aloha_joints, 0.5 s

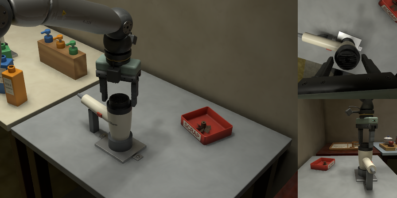R joints -30 23 -26 95 11 64 155, 544 86 171, 0 0 -100, 43 -90 0, 75. Torso joints 429. Camera -128 -620 804, 63 56 -55, 67 -74 2
[-0.524, 0.399, -0.459, 1.665, 0.191, 1.122, 2.707, 0.68, 0.429]

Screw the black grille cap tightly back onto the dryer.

[-0.530, 0.356, -0.471, 1.570, 0.166, 1.255, 2.728, 1.00, 0.429]
